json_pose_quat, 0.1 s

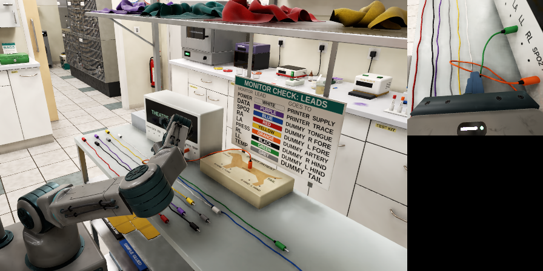R 481 70 885, 0 57 -82, 100 -1 0, 0. Base. Camera -20 -827 1437, 56 72 -40, 79 -61 1
{"arm": {"position": [0.481, 0.070, 0.885], "rotation": [0.212, -0.676, -0.673, -0.213], "gripper": 0.000}, "base": [0.000, 0.000, 0.000]}

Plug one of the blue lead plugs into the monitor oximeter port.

{"arm": {"position": [0.482, 0.070, 0.881], "rotation": [0.212, -0.676, -0.673, -0.212]}}
